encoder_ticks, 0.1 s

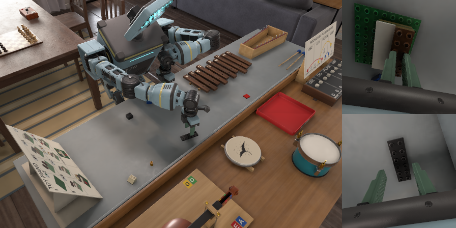R joints 126 -1 -92 37 -87 90 -37, 673 -46 54, 1 0 -100, 97 -25 1, 48. L joints 135 23 -95 130 97 -83 22, 339 55 67, 1 1 -100, 99 11 1, 12. Torso joints 295. Base. Camera 1292 -659 1039, -55 44 -71, 62 79 0
3482,2033,998,2469,1058,3069,1625,48,3589,2310,967,3526,3157,1099,2303,12,295,0,0,2048

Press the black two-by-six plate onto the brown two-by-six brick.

3467,2021,997,2436,1056,3059,1604,48,3572,2303,943,3524,3130,1108,2307,12,294,0,0,2048
